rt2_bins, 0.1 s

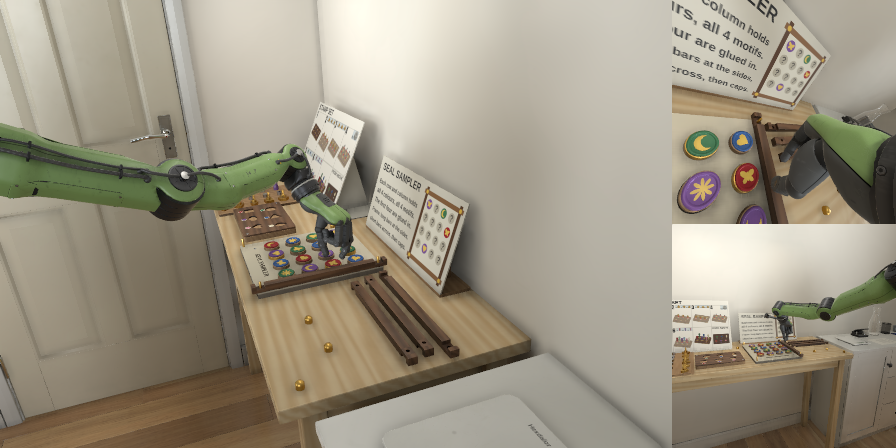R 372 -715 67, -14 7 -99, -45 -89 0, 13, tips 15 27 124, 15 67 125, 7 43 74, -10 40 66. Base. Camera -645 -731 561, 92 1 -39, -2 -100 -7

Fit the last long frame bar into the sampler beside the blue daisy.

0 129 126 128 130 132 140 220 128 128 128 128 128 128 128 128 128 128 128 128 128 128 128
